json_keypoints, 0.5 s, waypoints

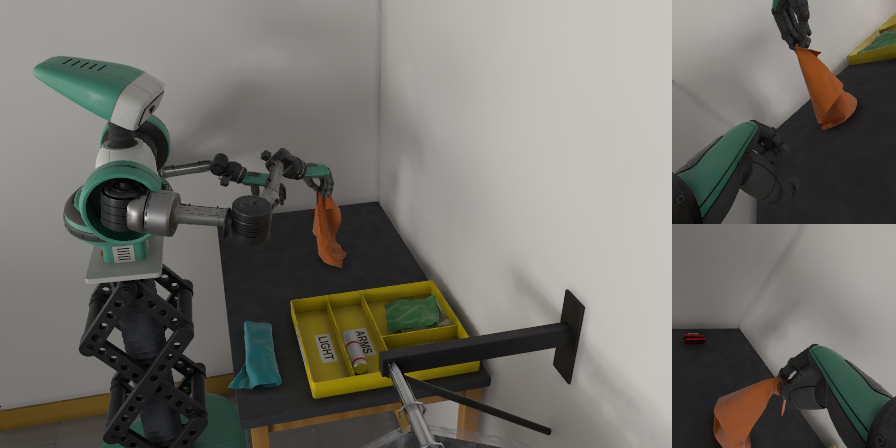R 545 137 242, 27 17 -95, 82 47 32, 0, tips 15 50 122, 22 59 126, 4 43 124, -13 47 122, -28 49 109. L 412 319 132, 35 -5 -93, -92 16 -36, 41, tips 15 -19 124, 21 -75 125, 4 -74 125, -13 -75 122, -27 -77 109. Base. Camera 246 -1619 1069, 17 87 -47, 98 -20 -3
{"right": {"points": [512.4, 117.5, 356.1, 536.6, 132.6, 239.1, 553.1, 142.0, 245.4], "thumb": [15.2, 50.3, 121.8], "index": [21.9, 58.5, 126.3], "middle": [4.1, 43.1, 123.6], "ring": [-12.6, 47.3, 122.0], "little": [-28.0, 49.0, 109.3]}, "left": {"points": [370.0, 325.1, 243.6, 384.6, 323.3, 120.7, 440.3, 313.8, 142.4], "thumb": [15.1, -19.0, 124.1], "index": [21.0, -74.7, 125.3], "middle": [3.9, -74.4, 125.2], "ring": [-12.7, -74.9, 121.6], "little": [-27.2, -76.7, 109.3]}, "base": [0.0, 0.0, 0.000]}

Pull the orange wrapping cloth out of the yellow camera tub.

{"right": {"points": [484.0, 114.0, 346.3, 502.4, 124.5, 227.7, 519.5, 133.6, 232.9], "thumb": [16.0, 54.4, 119.9], "index": [20.9, 48.7, 123.4], "middle": [4.9, 42.8, 123.5], "ring": [-12.6, 47.8, 122.0], "little": [-27.9, 49.3, 109.3]}, "left": {"points": [365.3, 329.5, 240.4, 377.9, 327.9, 117.3, 433.5, 318.5, 137.8], "thumb": [15.3, -19.0, 123.9], "index": [20.3, -74.1, 125.5], "middle": [3.9, -74.3, 125.2], "ring": [-12.8, -74.7, 121.6], "little": [-27.3, -76.5, 109.3]}, "base": [-0.1, 0.1, 0.000]}
